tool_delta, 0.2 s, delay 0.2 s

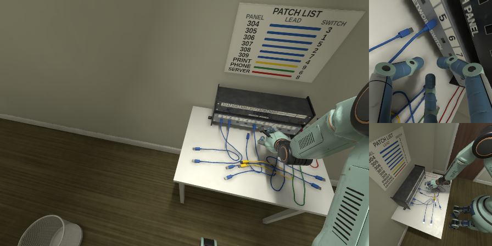R 407 654 431, 14 68 72, 92 -36 15, 25, tips 0 -21 146, 17 10 147, -18 10 146. Base. Camera 758, 0 79 62, 100 0 0

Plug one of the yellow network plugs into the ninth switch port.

R421543493503499496501t500500500i500500500m500500500 B500500500
